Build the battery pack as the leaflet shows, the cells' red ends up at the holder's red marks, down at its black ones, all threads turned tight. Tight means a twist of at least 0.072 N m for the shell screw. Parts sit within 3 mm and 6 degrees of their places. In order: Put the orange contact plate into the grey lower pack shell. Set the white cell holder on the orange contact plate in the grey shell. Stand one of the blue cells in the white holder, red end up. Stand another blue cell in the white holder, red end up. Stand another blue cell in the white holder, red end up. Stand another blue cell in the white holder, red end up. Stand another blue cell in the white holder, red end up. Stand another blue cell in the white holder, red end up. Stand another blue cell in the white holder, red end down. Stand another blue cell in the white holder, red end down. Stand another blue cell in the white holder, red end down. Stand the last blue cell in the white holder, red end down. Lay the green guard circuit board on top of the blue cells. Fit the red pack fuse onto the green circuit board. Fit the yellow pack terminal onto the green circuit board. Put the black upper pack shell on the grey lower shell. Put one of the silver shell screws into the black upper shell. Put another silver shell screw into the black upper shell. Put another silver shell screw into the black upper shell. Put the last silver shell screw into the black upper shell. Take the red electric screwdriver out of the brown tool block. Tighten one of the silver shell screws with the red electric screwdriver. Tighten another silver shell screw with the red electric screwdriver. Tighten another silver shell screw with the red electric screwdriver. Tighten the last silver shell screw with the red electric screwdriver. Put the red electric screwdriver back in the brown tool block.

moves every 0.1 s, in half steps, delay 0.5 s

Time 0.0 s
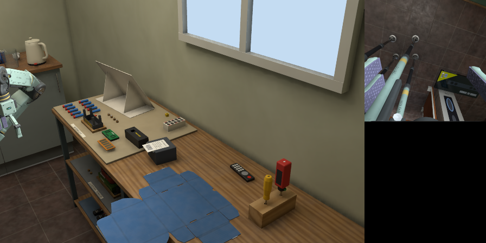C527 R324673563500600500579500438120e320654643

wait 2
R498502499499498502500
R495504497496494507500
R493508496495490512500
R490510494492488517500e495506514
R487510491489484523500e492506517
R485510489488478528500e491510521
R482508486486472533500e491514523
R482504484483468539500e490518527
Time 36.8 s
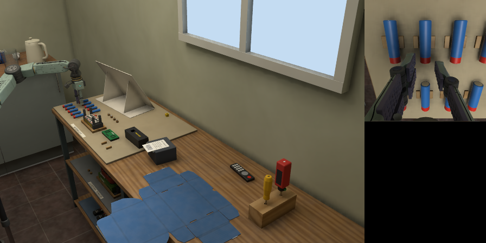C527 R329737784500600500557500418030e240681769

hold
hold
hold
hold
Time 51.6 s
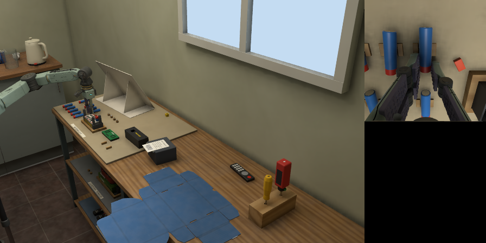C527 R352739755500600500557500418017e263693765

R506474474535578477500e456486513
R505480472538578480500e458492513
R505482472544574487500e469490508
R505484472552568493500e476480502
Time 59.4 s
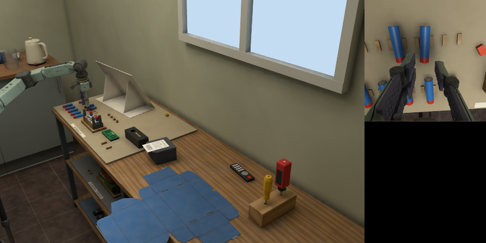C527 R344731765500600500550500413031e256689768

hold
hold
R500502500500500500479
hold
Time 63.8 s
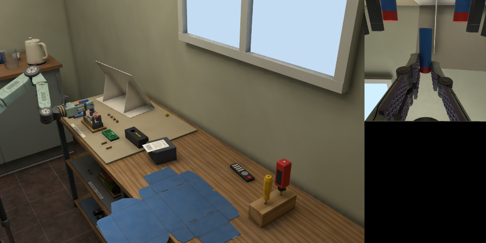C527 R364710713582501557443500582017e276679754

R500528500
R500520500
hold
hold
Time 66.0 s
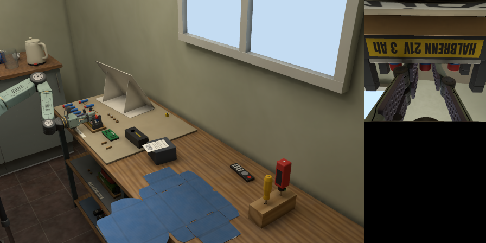C527 R364727714582501557443501582023e281689754

R443484562414482487500e403584555
R444486564414478487500
R445488561418470488500
R444492564421460491503
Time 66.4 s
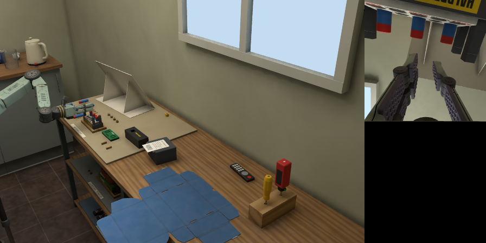C527 R359715719580513559440523577025e272687760

R446496563426452494500
R445500561429448495500
R445504559431444497500
R445508559434442498500
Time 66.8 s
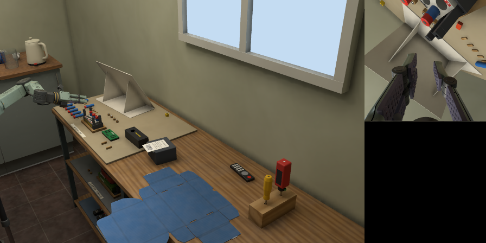C527 R347711731575540553436566540026e252702770

R445514559434440500500
R446518557436440502500e383398525
R446522557439436503500e319296517
R439524561439432505500e359356498
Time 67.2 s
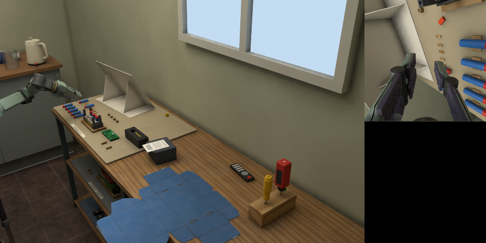C527 R336710744560564547438575478029e246717772

R442528558447430509500e429438489
R449534558452428514500e460460489
R445530559462422520500e472442486
R444530555467422523500e482446486
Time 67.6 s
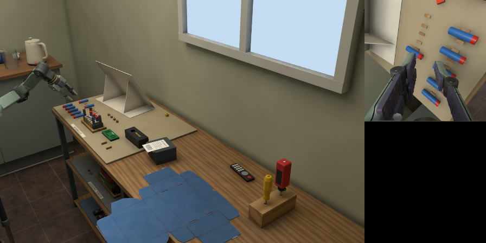C527 R324714756543584534460551424029e236715773

R448536554471426524500e488452486
R456536548474436521500e494474493
R469536533483456515500
R480536519490472509500
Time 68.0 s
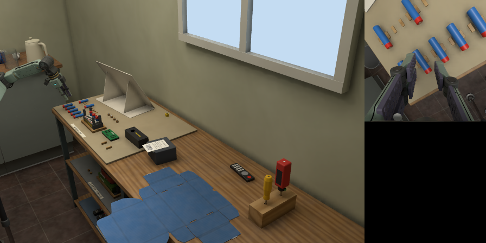C527 R312719768523596517505517402029e215693772

R492524508495488503500
R497510503
hold
hold
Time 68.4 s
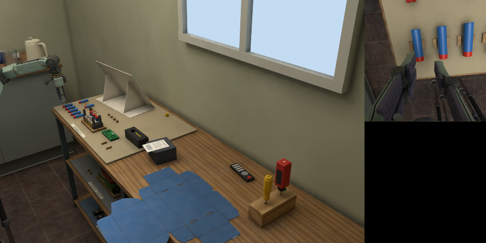C527 R302726778503600503551501414029e212684770

R502520501
R504540501502502500500
R504546501
R502536500e499514502
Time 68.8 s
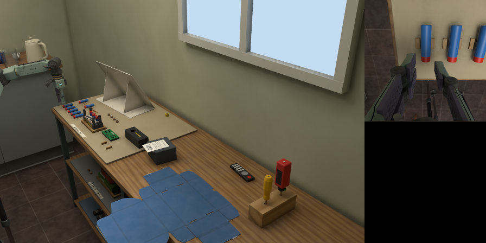C527 R300731780500600500558499418029e212687770

R500520500e498504500
hold
hold
R498502500498500500481
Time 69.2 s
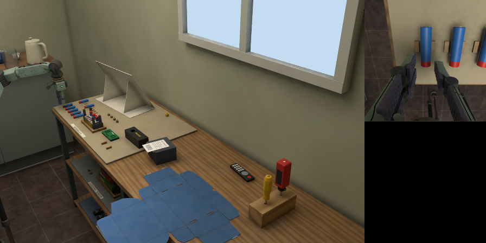C527 R301736780500600500557500418029e212689771

hold
hold
hold
hold
hold
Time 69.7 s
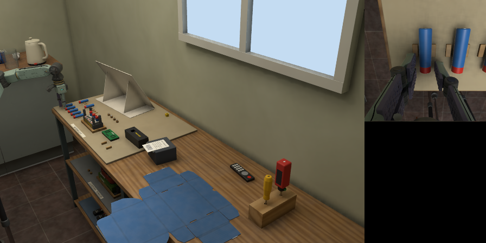C527 R301739780500600501557500418029e211691771

hold
hold
hold
hold
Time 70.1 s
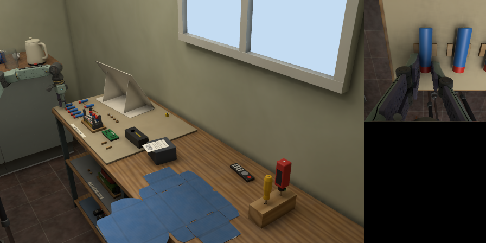C527 R301739780500600500557500418018e211691771

R503474497502504500500
R508450492505510497500
R519436479514530490500
R532442463521552484500e499478494
R543446450528568481500e495484495
R549450442531576478500e493494498
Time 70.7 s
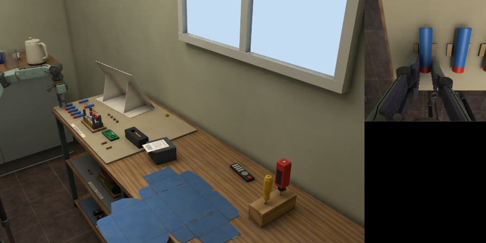C527 R301739780500600500557500418017e211691771

R549456442534578479500e494500500
R549458442538576480500e498502500
R547460443546572484500e508492498
R549460440553570491500e518480498
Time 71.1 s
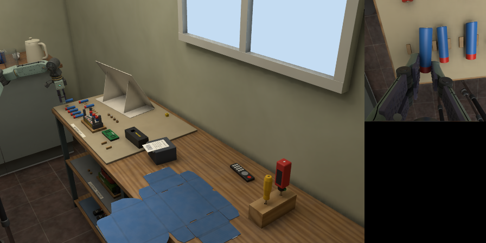C527 R305729776507599508540505408017e212687770

R549462440559566496500e527466493
R549466442560560499500e533458492
R551472440564558500500
R552474437566558502500e555480496
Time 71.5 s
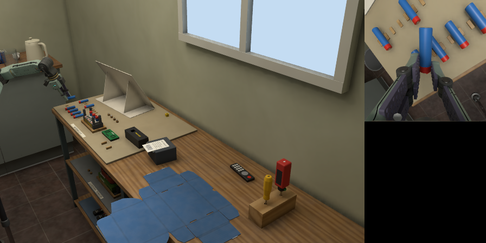C527 R315719764530593523489527404017e211685770

R550480438567554504500e565500502
R551484440569550503500e570504501
R554488435573550504500e576506499
R552492435574546506500e581512496
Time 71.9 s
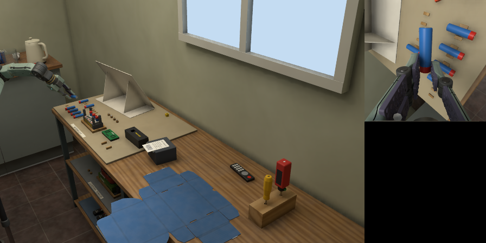C527 R325711752548579539451561438017e216679769

R552496435576538508500e594508489
R551498433581530509500e607490473
R551500433583522512500e617480458
R550500436582516512500e617486450
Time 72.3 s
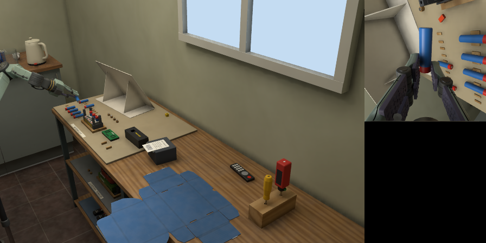C527 R336707739564557551435576497017e230676768

R547506441577512511500e607496448
R542512446568510510500e588506457
R530520464547508507500e560512468
R517526477528506503500
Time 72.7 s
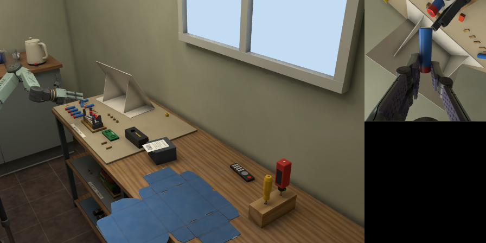C527 R347706726577532556438557554017e249676766

R506520490513502503500
hold
hold
hold
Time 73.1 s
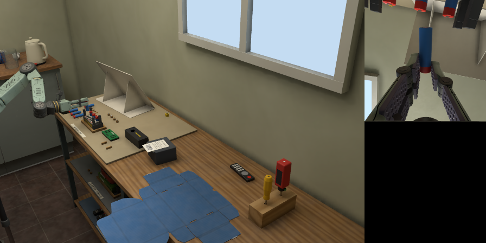C527 R357707713581506559441513580017e272675755

R500518502
R502536501500502500500
R502540501
R500534500
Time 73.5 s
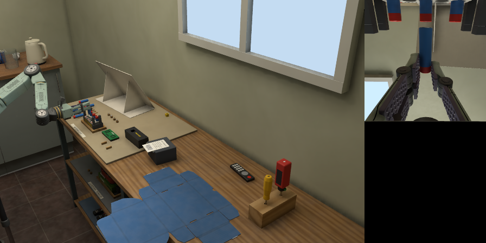C527 R359711710582500557443500582017e277676752

R500524500
R500518500
R500510500
hold
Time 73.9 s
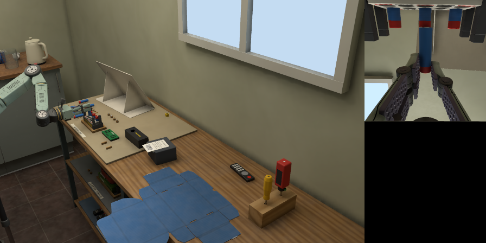C527 R359714711582501557443501582017e278678753

hold
hold
R500512500
R500526500
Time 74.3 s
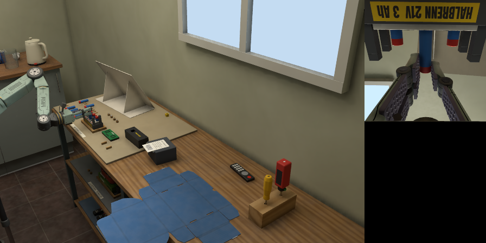C527 R359720711582501557443501582017e280681752

R500534500
R500532500500500500510
R500520500500500500506
hold
hold
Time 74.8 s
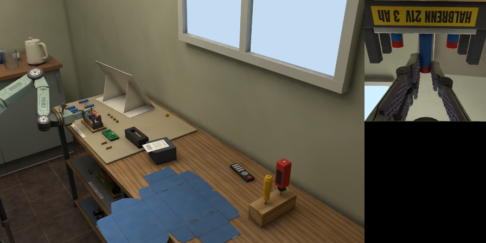C527 R359721711582501557443501582017e280682752

hold
hold
R500472500
R499446504496498499500
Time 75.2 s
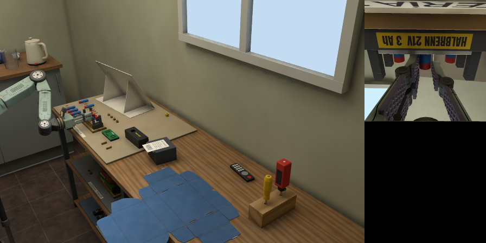C527 R359727711582500557443501582022e283686752

R495436520472494497500
R489444538447492493503e434508548
R484460551427490489500
R482474558418486488500
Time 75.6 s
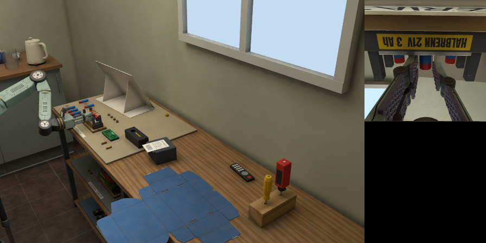C527 R359727710582501557443501582023e283686752

R482484560416482486500
R481486563416478486500
R480488561418470488500
R480492561423460490503
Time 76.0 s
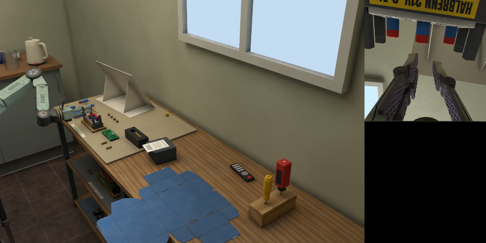C527 R358716714580510559441517578025e274683757

R482498558426454494500
R482500558431450495500
R482504558431446497500
R481510556431444497500
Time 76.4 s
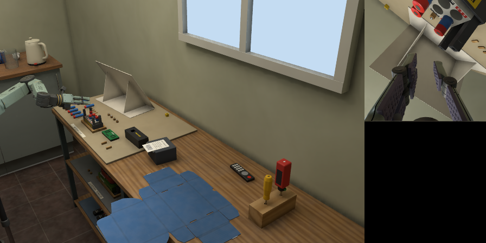C527 R354711726575537554437562546026e259700768

R481514556434442498500
R481518556436440500500
R481522556439438503500
R481526556441434504500
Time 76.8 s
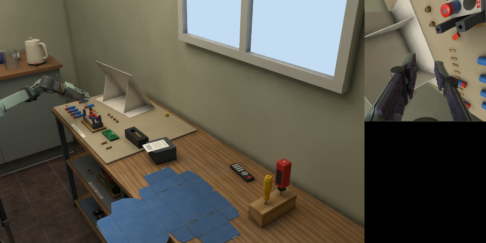C527 R350710739562561549436576486029e257713769

R479526555451430510500
R479530555454424516500e422354528
R481530554462422520500e403278516
R475528558466420521500e447338495
